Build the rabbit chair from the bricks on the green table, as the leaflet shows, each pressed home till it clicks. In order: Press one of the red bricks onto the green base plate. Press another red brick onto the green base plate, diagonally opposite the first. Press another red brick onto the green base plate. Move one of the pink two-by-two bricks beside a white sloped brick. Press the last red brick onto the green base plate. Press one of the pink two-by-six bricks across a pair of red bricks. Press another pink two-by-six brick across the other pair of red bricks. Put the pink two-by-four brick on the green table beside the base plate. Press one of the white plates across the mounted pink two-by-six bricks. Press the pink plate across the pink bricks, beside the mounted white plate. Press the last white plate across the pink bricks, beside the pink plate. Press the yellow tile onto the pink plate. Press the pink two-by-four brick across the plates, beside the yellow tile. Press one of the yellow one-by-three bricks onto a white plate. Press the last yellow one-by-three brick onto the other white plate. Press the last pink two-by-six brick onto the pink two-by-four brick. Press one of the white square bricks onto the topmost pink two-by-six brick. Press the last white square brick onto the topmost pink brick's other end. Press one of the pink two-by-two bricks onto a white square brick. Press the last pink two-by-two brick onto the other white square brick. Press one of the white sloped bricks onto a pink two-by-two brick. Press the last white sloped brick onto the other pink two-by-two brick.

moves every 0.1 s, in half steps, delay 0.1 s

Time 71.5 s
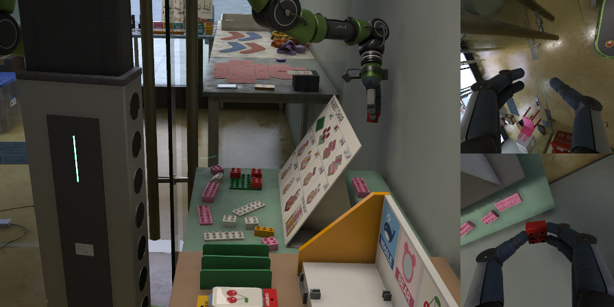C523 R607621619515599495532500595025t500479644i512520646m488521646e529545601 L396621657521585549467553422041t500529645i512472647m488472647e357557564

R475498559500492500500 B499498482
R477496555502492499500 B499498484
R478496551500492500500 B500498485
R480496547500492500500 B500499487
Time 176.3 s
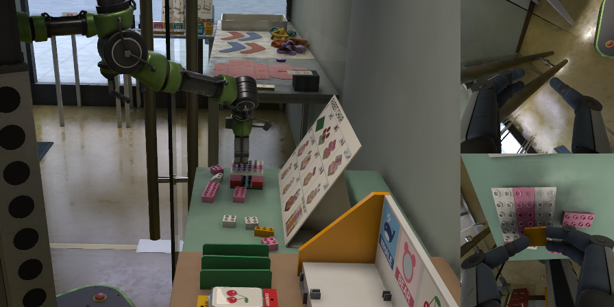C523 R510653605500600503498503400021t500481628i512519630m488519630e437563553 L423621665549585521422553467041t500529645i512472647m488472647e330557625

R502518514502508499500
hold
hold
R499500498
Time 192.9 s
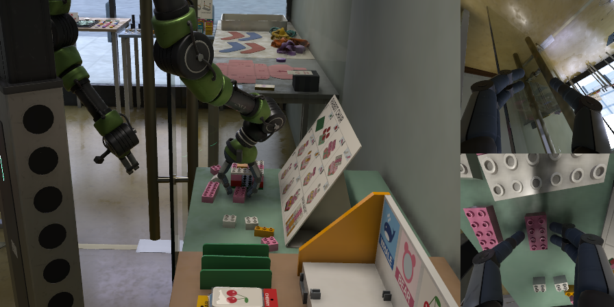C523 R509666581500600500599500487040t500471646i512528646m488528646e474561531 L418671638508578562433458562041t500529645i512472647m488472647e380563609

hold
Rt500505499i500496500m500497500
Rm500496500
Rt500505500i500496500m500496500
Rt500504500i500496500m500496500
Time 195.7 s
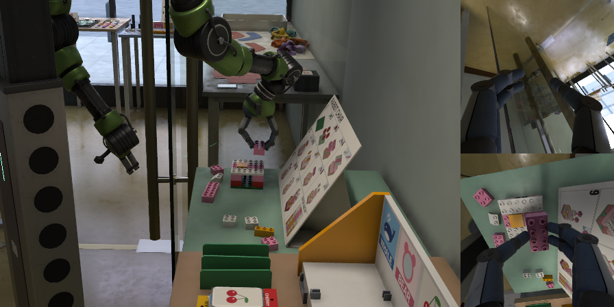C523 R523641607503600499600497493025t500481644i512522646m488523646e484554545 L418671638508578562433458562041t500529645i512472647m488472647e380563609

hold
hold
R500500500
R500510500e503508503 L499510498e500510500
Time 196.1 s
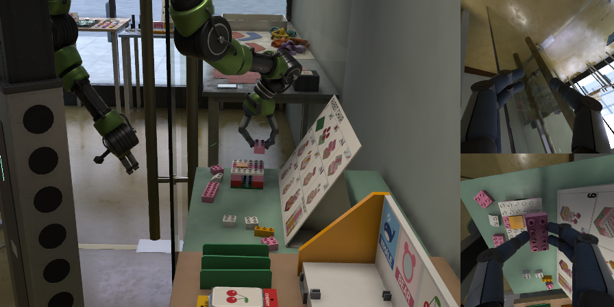C523 R523641607504600500600496493025t500480644i512522646m488523646e484554546 L418671638508578562433458562041t500529645i512472647m488472647e380563609

R499526498e503526503 L499526498e500528500
R497544497e501542502 L499544498e502544499
R499554498e501552502 L499554498e504554499
R499552498e501556502 L499554498e500556500
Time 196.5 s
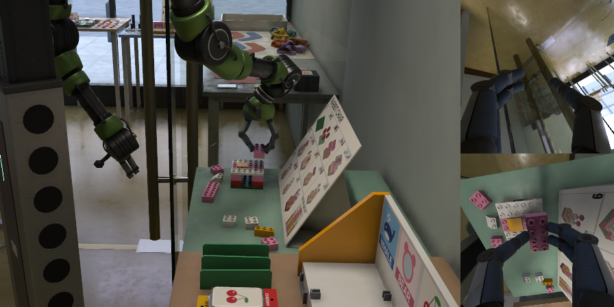C523 R523645607504600500600496493025t500480644i512522646m488523646e484557546 L418675638508578562433458562041t500529645i512472647m488472647e380566609

R500540500e500546500 L500542497e497546500
hold
L499508498
hold
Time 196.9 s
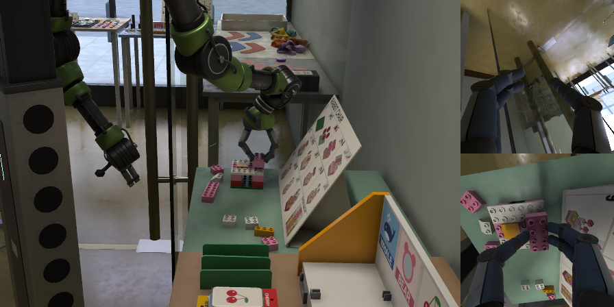C523 R523651608504600500600496493025t500480644i512522646m488523646e484565546 L418682638508578562433458562041t500529645i512472647m488472647e380574609

Rt500529486m500472488
hold
hold
R497502497499502498500
R496504495499504496500
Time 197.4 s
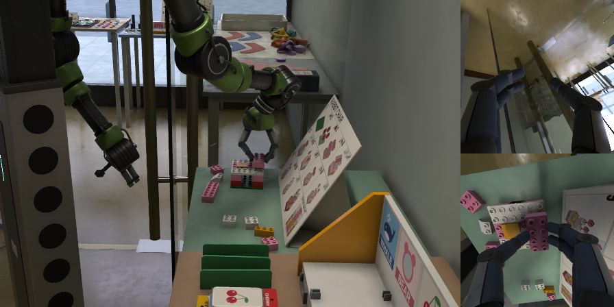C523 R523651608504600500600496493025t500480644i512522646m488522646e484565546 L418682638508578562433458562041t500529645i512472647m488472647e380574609

R495508497
R497508497
R500508500
hold
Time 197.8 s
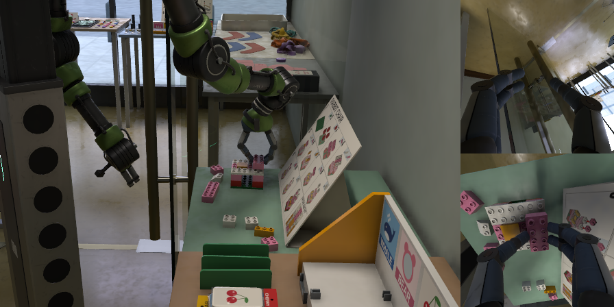C523 R522653607506600499599494492025t500480644i512522646m488522646e483565546 L418682638508578562433458562041t500529645i512472647m488472647e380574609

R501504502
hold
R501502502
R501504502
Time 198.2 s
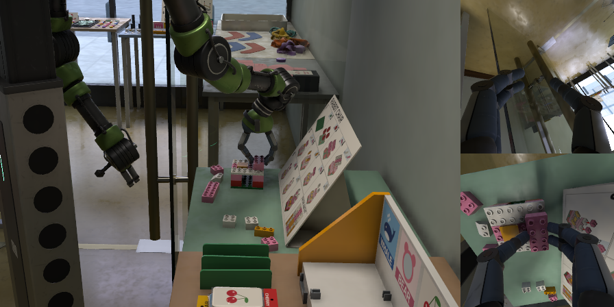C523 R523653608506600499599494492025t500480644i512522646m488522646e484565546 L418682638508578562433458562041t500529645i512472647m488472647e380574609

R499512498
R496520495
R493528492
R494534490
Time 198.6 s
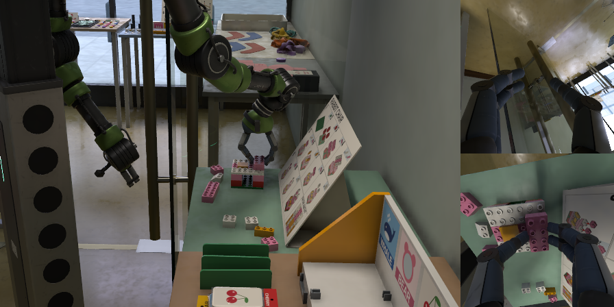C523 R523654608506600500599494492025t500480644i512522646m488522646e484565547 L418682638508578562433458562041t500529645i512472647m488472647e380574609

Rt500531484i500473489m500474490
hold
R496518493
R498510494
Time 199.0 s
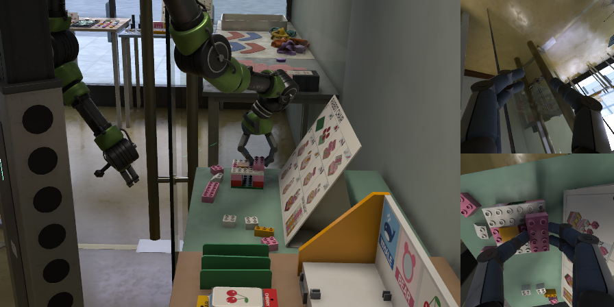C523 R523655608507600500599493492025t500481643i512523646m488523646e484564547 L418682638508578562433458562041t500529645i512472647m488472647e380574609

R498508494
hold
hold
hold
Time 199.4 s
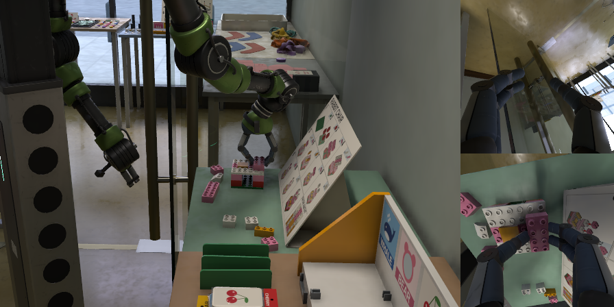C523 R523654608506600499599494492025t500481643i512523646m488523646e484565547 L418682638508578562433458562041t500529645i512472647m488472647e380574609

R498504494t500523489i500479492m500479493
R498500494t500508497i500492498m500493498
Rt500499500i500501500m500501500
R496500495t500498500i500502500m500502500
R496498495i500502500m500502500
R496496495
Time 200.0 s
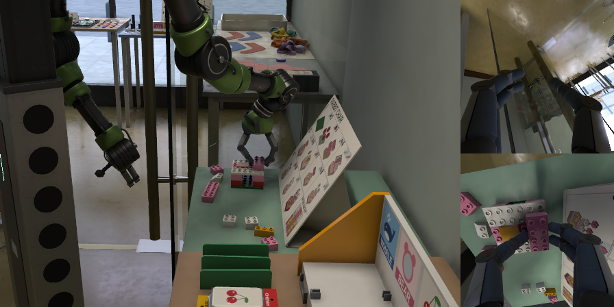C523 R523654607506600499599494492030t500478643i512525646m488526646e484565546 L418682638508578562433458562041t500529645i512472647m488472647e380574609

R499482496
R499470493500498500500
R503462479502490499500
R506470458503482497500t500499500m500499500
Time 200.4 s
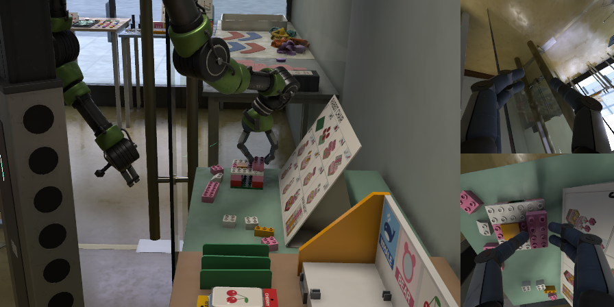C523 R523652607506600499600494492030t500478643i512526646m488526646e483566545 L418682638508578562433458562041t500529645i512472647m488472647e380574609

R510492424505466493500t500497501
R512516396506452489500t500495502m500500501
R511538373507438486500i500501500
R507548363505430485500t500501501i500496500m500497500
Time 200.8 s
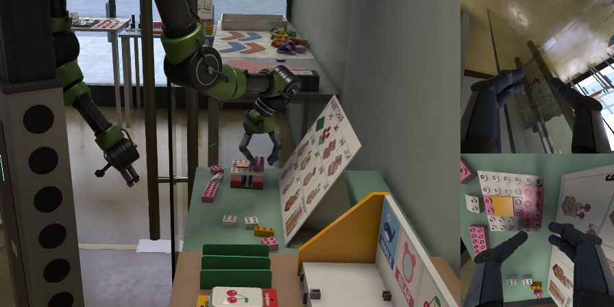C523 R525652593510599505598489515034t500474645i512526646m488526647e477571535 L418682638508578562433458562041t500529645i512472647m488472647e380574609

R503548359501424486500t500503501m500495500
R502544357495422488500m500495500
R499532357492420491500t500500501i500500501m500499500
R498518358488420495500t500509497i500493498m500493498
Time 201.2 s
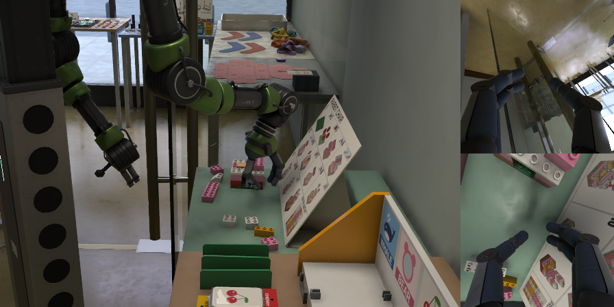C523 R526658573514599510585483549028t500477646i512522646m488522647e470573526 L418682638508578562433458562041t500529645i512472647m488472647e380574609

R493504359486422499500t500502500i500498500m500498500
R492494361483424505500t500508498i500494499m500494499
R490490365481426509500t500498501i500501501m500501501
R491490372481430512500t500498501
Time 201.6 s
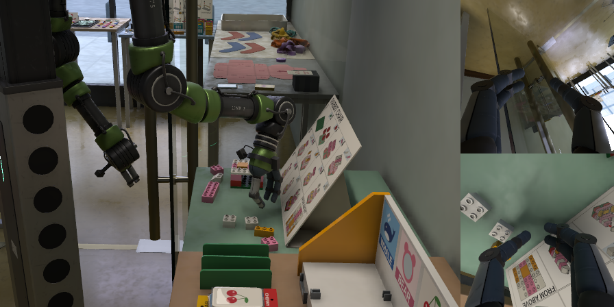C523 R524659548508599508553489584018t500483644i512518646m488517646e459575516 L418682638508578562433458562041t500529645i512472647m488472647e380574609

R490498389482440510500
R492506409485452510500
R493516437490468506500m500501500
R497520463494480505500
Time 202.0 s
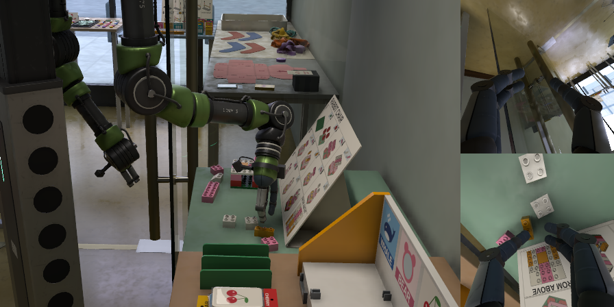C523 R523659533501600502528498596023t500479646i512520647m488519647e454575513 L418682638508578562433458562041t500529645i512472647m488472647e380574609

R497518481
hold
hold
hold
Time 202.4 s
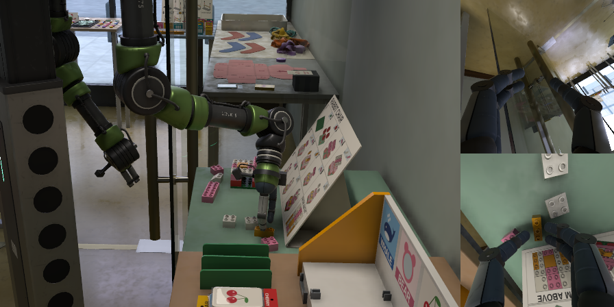C523 R523662530499600500522500598023t500479646i512520647m488520647e454575513 L418682638508578562433458562041t500529645i512472647m488472647e380574609

hold
R500510500
R500518500
R500524500
R500522500
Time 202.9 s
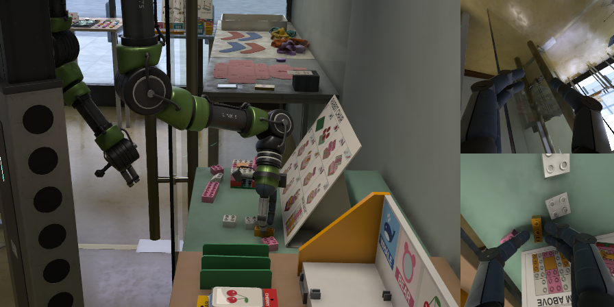C523 R523664530499600500522500598023t500479646i512520647m488520647e455575514 L418682638508578562433458562041t500529645i512472647m488472647e380574609

R500516500
R500510500
hold
hold
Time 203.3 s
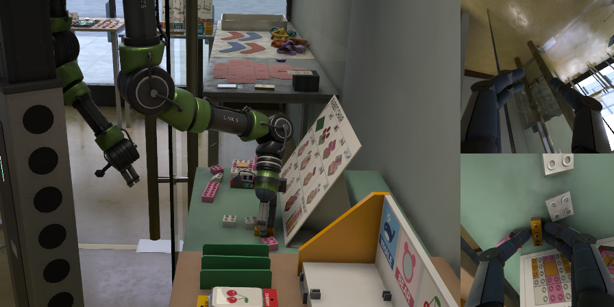C523 R523666530500600500522500598023t500479646i512520647m488520647e455575514 L418682638508578562433458562041t500529645i512472647m488472647e380574609

hold
R499500498t500505500i500496500m500496500
Ri500495500m500495500
Rt500506500
Rt500506500i500495500m500495500
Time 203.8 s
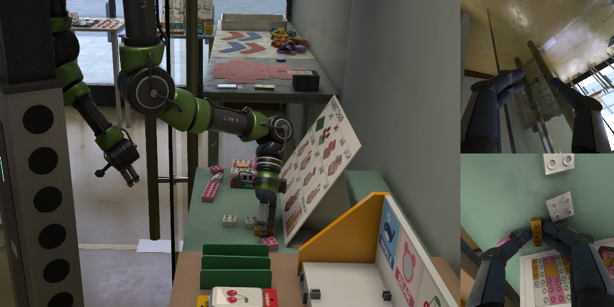C523 R523667530500600500522500598016t500483646i512517647m488517647e456575514 L418682638508578562433458562041t500529645i512472647m488472647e380574609

Rt500506500i500495500m500495500
Rt500502500i500499500m500499500
Rt500513494i500490496m500490496
Rt500525485i500480490m500480490
Rt500533478i500473486m500473486
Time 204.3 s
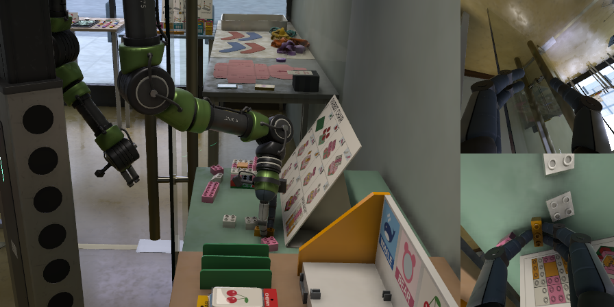C523 R523666530500600500522500598012t500486646i512515647m488515647e456575514 L418682638508578562433458562041t500529645i512472647m488472647e380574609

hold
Rt500531481i500473486m500473486
Rt500530482i500472486m500472486
hold
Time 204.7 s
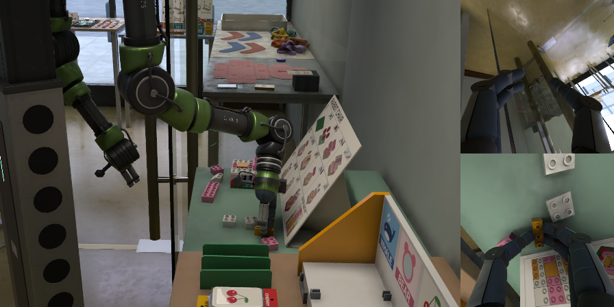C523 R523667530500600500522500598009t500489644i512514646m488514646e456575514 L418682638508578562433458562041t500529645i512472647m488472647e380574609

hold
R497484500
R498468501500502497500
R494454505503514495500
R491450511506528489500
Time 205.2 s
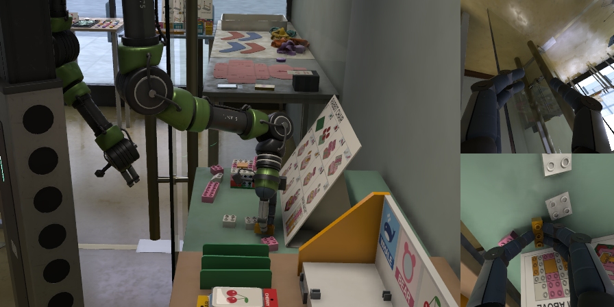C523 R523664530500600500523500597009t500489644i512514646m488514646e455575514 L418682638508578562433458562041t500529645i512472647m488472647e380574609

R486454520514550485500
R482464531518566481500
R482476543522580483500
R481488551522584486500
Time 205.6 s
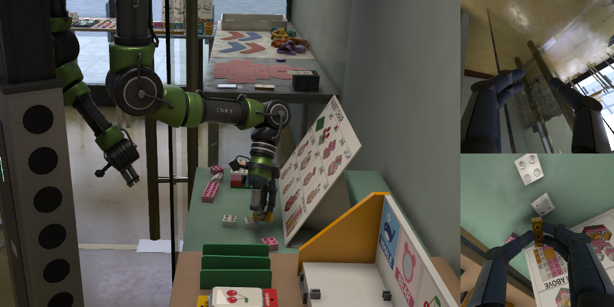C523 R521657534510599506547490588009t500489644i512514646m488514646e450575512 L418682638508578562433458562041t500529645i512472647m488472647e380574609

R481498560520588493500
R480502565520588498500
R481502570520588504500
R484500573518588508500
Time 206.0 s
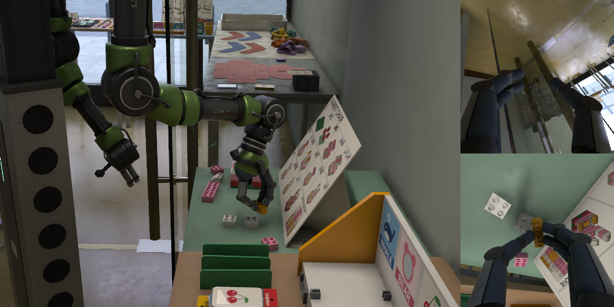C523 R519656543518598510582479554009t500489644i512514646m488514646e448575511 L418682638508578562433458562041t500529645i512472647m488472647e380574609

R484498575515588511500
R484496575513590515500
R485492577510590518500
R485490577509590519500
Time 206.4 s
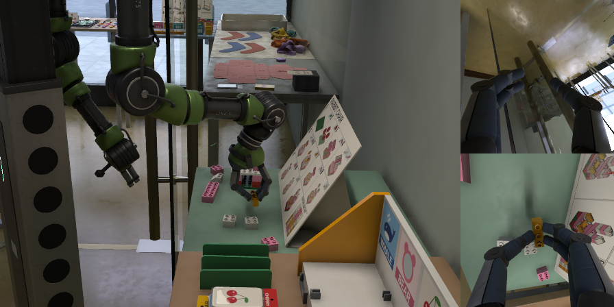C523 R516656555518598509598482507009t500489644i512514646m488514646e450575511 L418682638508578562433458562041t500529645i512472647m488472647e380574609

R487488578507588517500t500529483i500472485m500472485
R485484580505588517500
R487482578503590516500
R485482580502590514500
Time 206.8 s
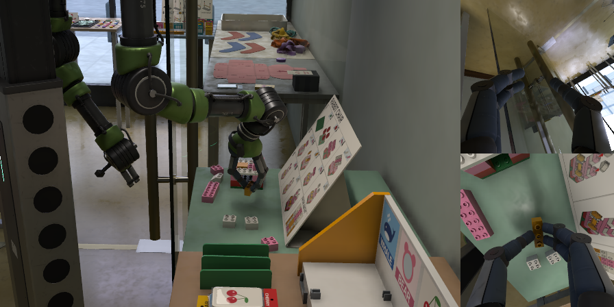C523 R514654568511599505591491459009t500489644i512514646m488514646e453575513 L418682638508578562433458562041t500529645i512472647m488472647e380574609

R484482578501590513500
R484480578499590511500
R485480577498590510500
R485480577498590507500
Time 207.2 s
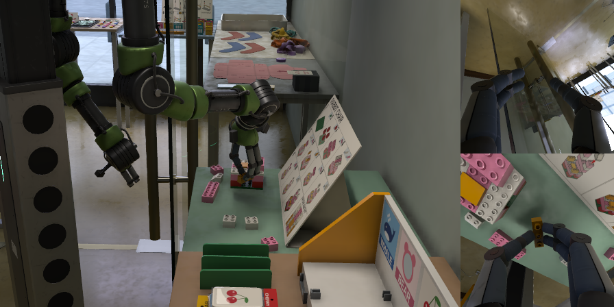C523 R512652581506600500561496421009t500489644i512514646m488514646e454575513 L418682638508578562433458562041t500529645i512472647m488472647e380574609

R485482574497586505500
R486484571497582503500
R489488563497572503500
R489496555498562501500
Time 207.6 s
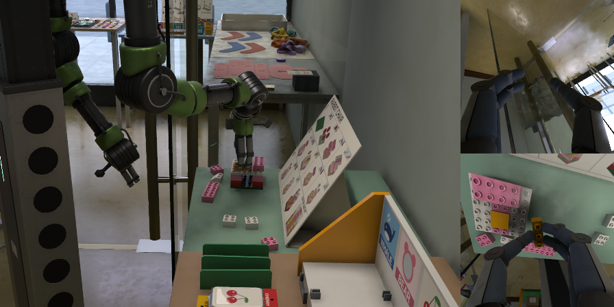C523 R510649594501600495513495401009t500489644i512514646m488514646e456575515 L418682638508578562433458562041t500529645i512472647m488472647e380574609

R492508536498544501500
R494518521500526500500
R497518508500512500500
hold
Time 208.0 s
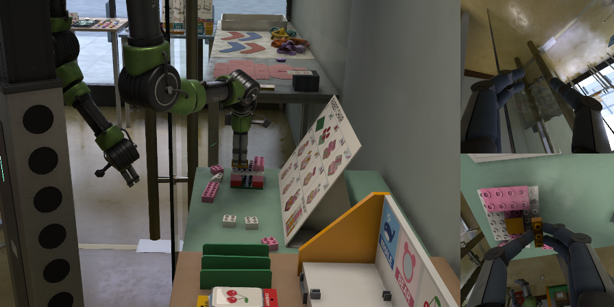C523 R509651599499600494494494400009t500489644i512514646m488514646e458575517 L418682638508578562433458562041t500529645i512472647m488472647e380574609

hold
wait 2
R496502498497502500500
R496504498494504500500t500528484i500471484m500471484
R496508498
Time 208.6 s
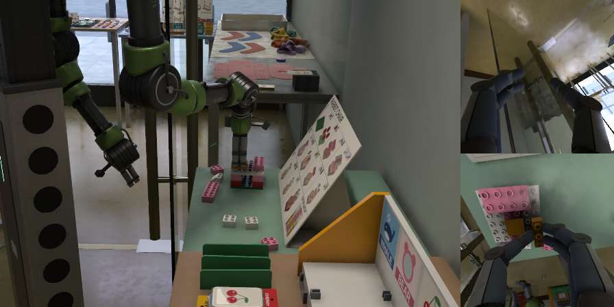C523 R509652599499600494493494400009t500489644i512514646m488514646e458575517 L418682638508578562433458562041t500529645i512472647m488472647e380574609

R499508498
R499508498
R500504500
R498502501
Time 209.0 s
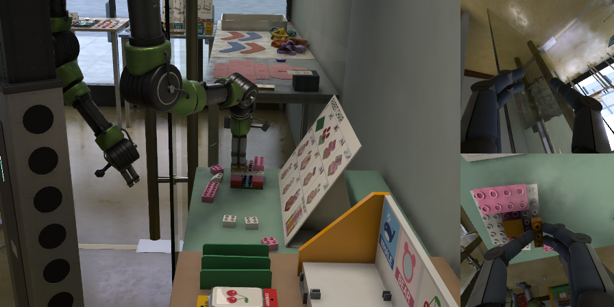C523 R508653599499600492491492401009t500488644i512514646m488514646e458575518 L418682638508578562433458562041t500529645i512472647m488472647e380574609

R500502503
hold
R501502502
R499508498
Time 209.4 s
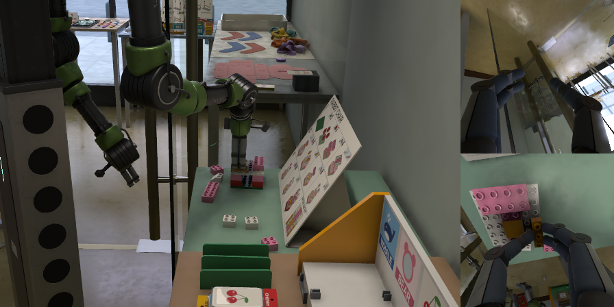C523 R508653599499600492491492401009t500488644i512514646m488514646e459575518 L418682638508578562433458562041t500529645i512472647m488472647e380574609

R499516496
R498522494
R498522494
R496520493
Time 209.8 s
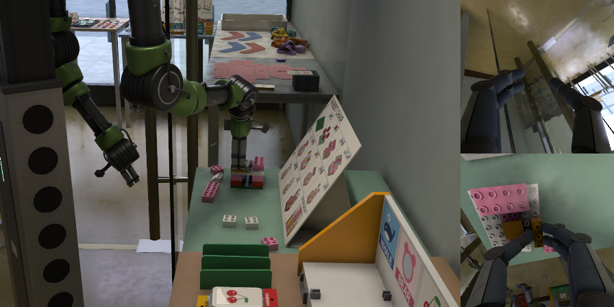C523 R508654599500600492491492401009t500488644i512514646m488514646e459575518 L418682638508578562433458562041t500529645i512472647m488472647e380574609

R498518494t500531480i500474487m500474487
R498512494
R499504496
R499502496
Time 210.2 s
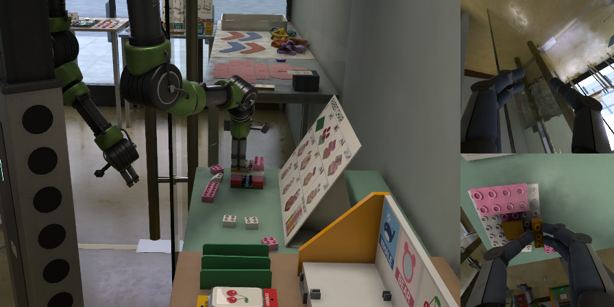C523 R508654599500600492491492401009t500489644i512514646m488514646e459575518 L418682638508578562433458562041t500529645i512472647m488472647e380574609

hold
hold
hold
R497502497t500516492i500486495m500486495
R497500497t500500499i500499500m500499500
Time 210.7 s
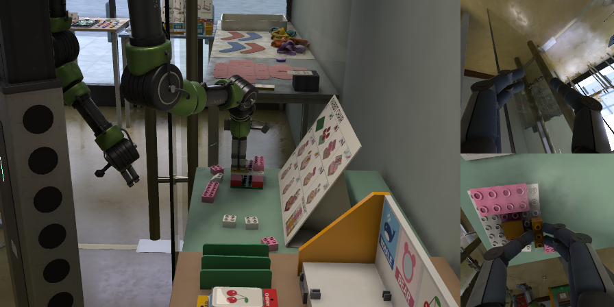C523 R508654599500600492491492401009t500489644i512514646m488514646e459575518 L418682638508578562433458562041t500529645i512472647m488472647e380574609

Rt500499500i500501500m500501500
Rt500498500i500503500m500503500
R497498497
R499496498
